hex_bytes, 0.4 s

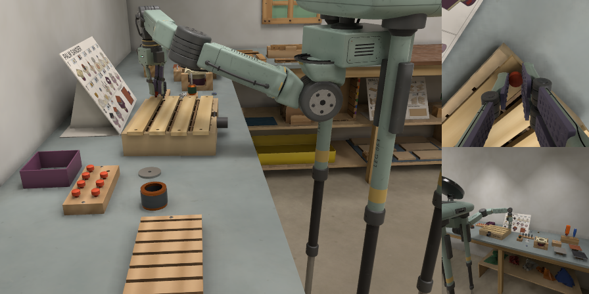R -236 348 1399, 0 100 1, 72 -1 70, 16. Base. Camera 455, -1 38 93, 100 1 0

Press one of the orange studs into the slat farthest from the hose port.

7FE8028C27F67F97FFFF3800800800
